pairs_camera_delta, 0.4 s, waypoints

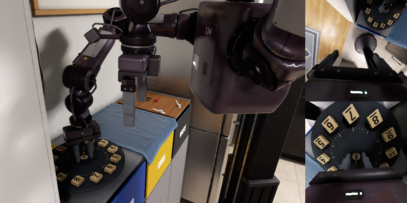R -236 189 790, -5 91 41, -84 19 -52, 34. L -36 12 492, -5 91 41, 15 -39 91, 110. Base. Camera 553, 5 -91 -40

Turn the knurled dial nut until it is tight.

R: position x=+0 y=+0 z=+0 rotation rx=+2.5 ry=-43.9 rz=-19.5 | L: position x=+0 y=+0 z=+0 rotation rx=-0.1 ry=+0.0 rz=+0.0 | base forward=+0 left=+0 turn_left=+0.0
